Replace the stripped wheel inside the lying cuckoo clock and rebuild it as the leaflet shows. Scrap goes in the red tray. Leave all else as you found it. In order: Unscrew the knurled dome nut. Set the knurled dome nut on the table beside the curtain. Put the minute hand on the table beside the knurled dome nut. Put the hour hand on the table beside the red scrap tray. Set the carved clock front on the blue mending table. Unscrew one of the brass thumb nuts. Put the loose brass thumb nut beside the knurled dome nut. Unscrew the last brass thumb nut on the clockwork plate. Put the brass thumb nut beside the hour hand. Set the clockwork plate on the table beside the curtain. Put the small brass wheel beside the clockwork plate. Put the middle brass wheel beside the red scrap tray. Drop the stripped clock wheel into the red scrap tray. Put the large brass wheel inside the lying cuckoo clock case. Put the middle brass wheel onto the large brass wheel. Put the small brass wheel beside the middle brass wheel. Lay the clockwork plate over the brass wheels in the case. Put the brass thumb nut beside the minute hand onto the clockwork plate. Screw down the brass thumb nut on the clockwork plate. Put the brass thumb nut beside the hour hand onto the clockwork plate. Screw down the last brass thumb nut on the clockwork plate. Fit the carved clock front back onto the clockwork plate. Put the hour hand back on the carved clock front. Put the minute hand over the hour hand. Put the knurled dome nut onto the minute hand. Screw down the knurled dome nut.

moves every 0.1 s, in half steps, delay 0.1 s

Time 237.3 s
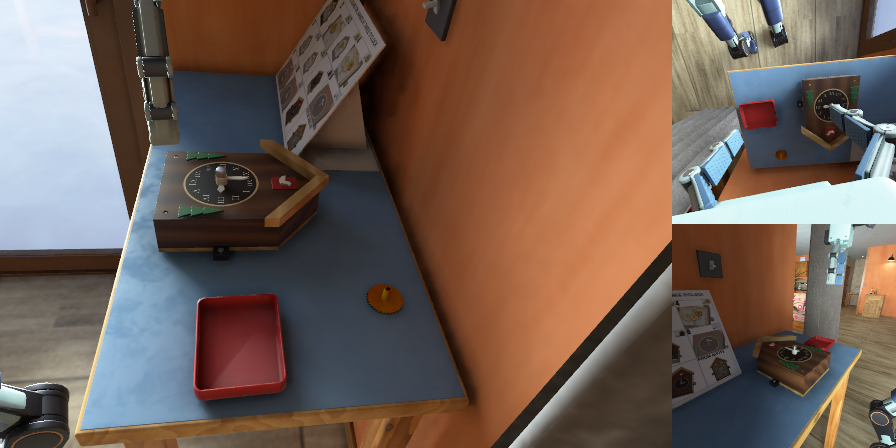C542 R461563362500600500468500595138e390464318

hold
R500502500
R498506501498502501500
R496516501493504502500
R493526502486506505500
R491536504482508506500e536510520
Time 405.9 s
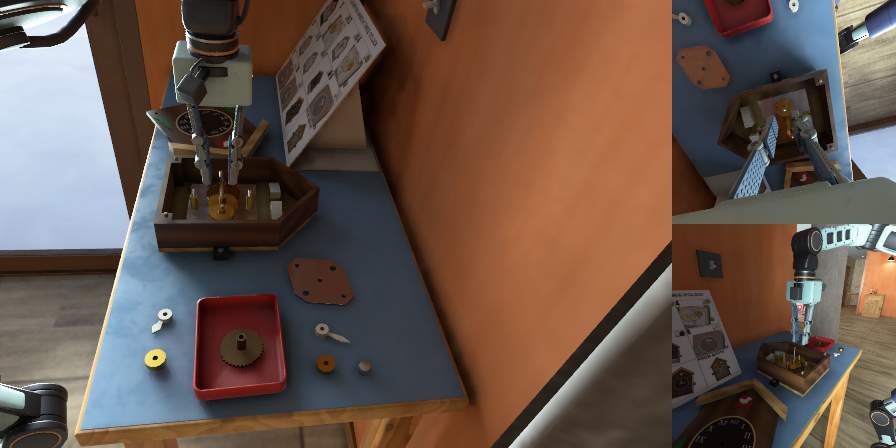C542 R469603395501600500401501484026e457513310

R546468473499472502525
R569484458499468502500
R582496447499466502525
R587500444500466500500e509526465
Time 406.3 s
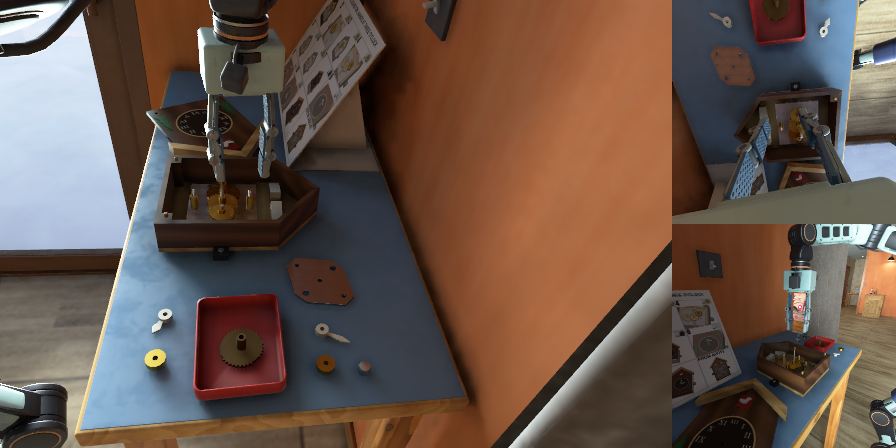C542 R482598387500600500408500462057e457515303

R587500446500466500528e508528469
R587500446501466498500e507526475
R584508448501464498524e509528482
R577520452501462498500e511532489
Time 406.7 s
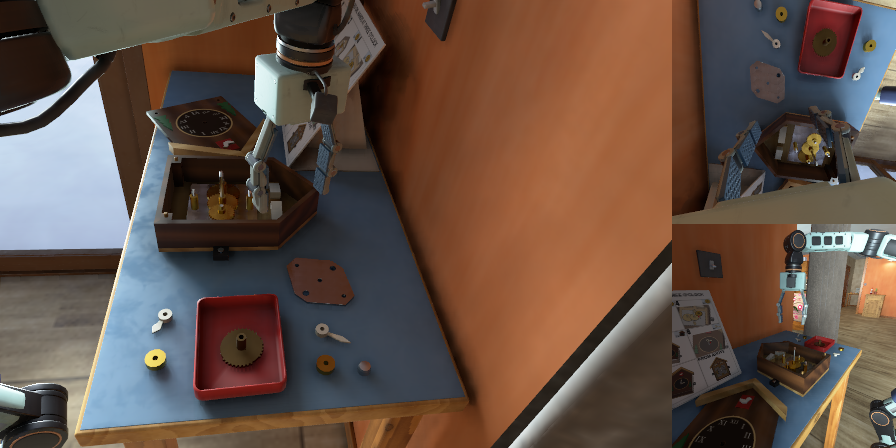C542 R501599375499600500421500439091e459522297

R559542464499462498512e510536492
R535566478499464498500e513544497
R517580492501472498500
R505580497
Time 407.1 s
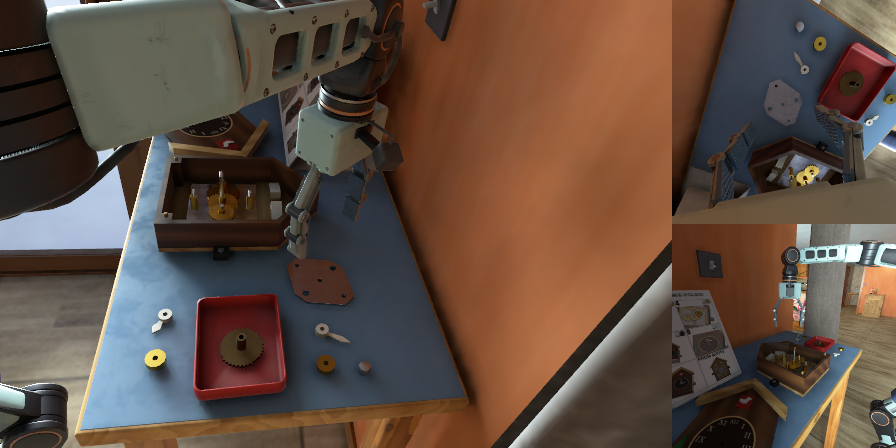C542 R510612369499600500439500421102e462531296

R500568500
R498550501
R500530500
R500512500500500500500
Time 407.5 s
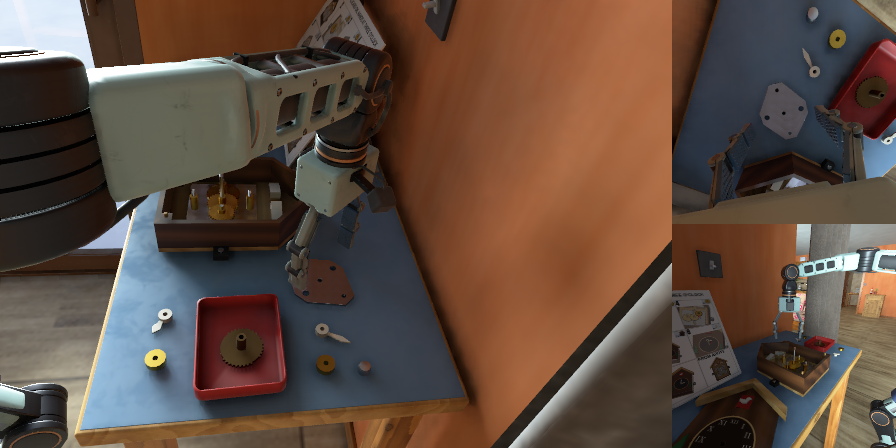C542 R510623369500600500440500420102e463536296

hold
hold
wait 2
R500518500e502516499
R502536501500498500500
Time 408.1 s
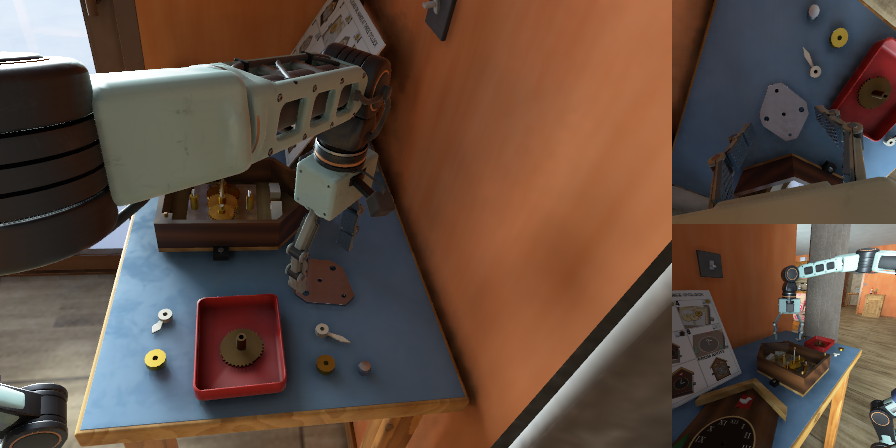C542 R510624369500600500440500420102e463537297

R502540501
R500530500
R500516500
hold
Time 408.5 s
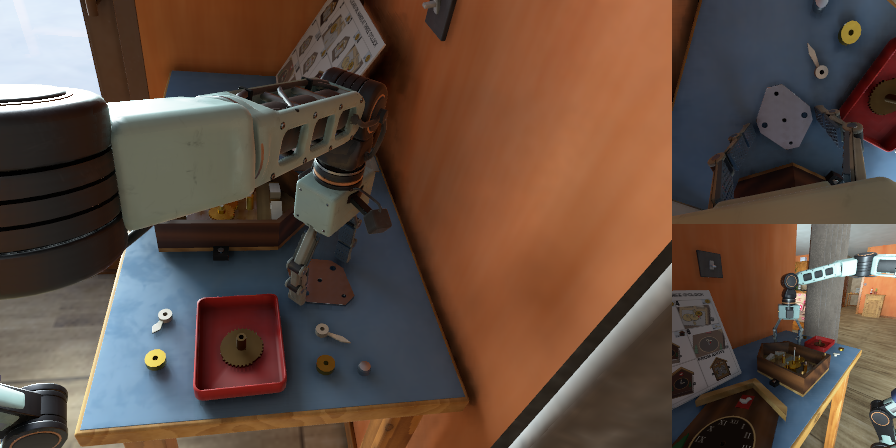C542 R510631369500600500441500420102e464540297

hold
R498500501500500500460
R500500500500500500460
R500500500500500500460
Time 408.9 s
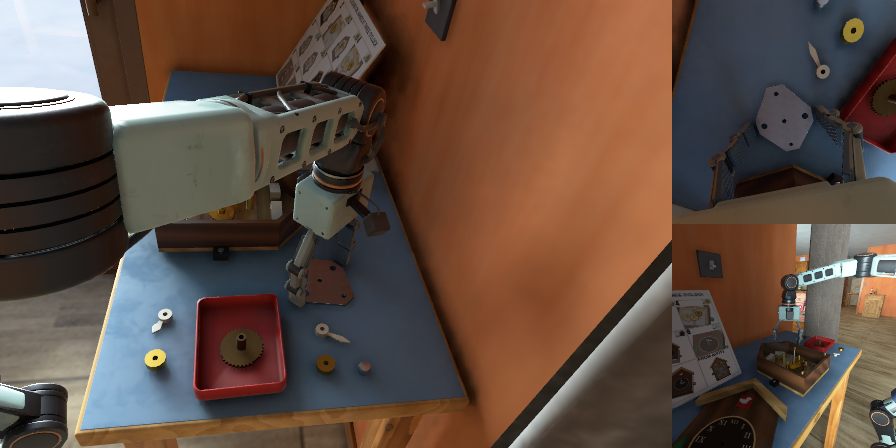C542 R510632369500600500441500420094e464540297

R500500500500500500460
R500500500500500500490
R500500500500500500490
R500500500500500500490
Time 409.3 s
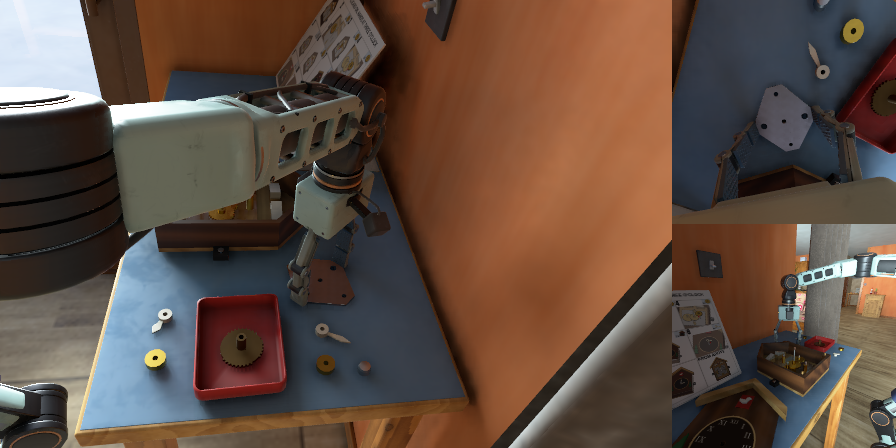C542 R510632369500600500441500420092e464540297

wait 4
R500484500
R500466500
R500446500e495476495
R500434500e495474495
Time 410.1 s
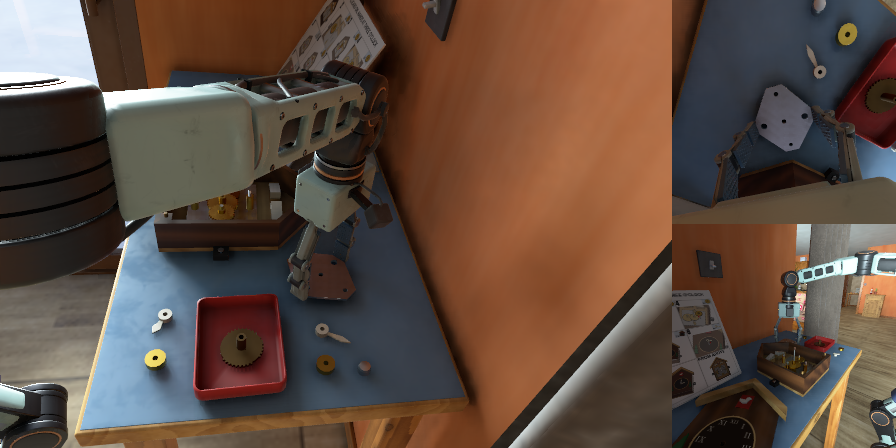C542 R510625369500600500441500419092e463537297

R500430500
R499430502500498500500
R495424505500486500500
R485422510500474500500e491466502
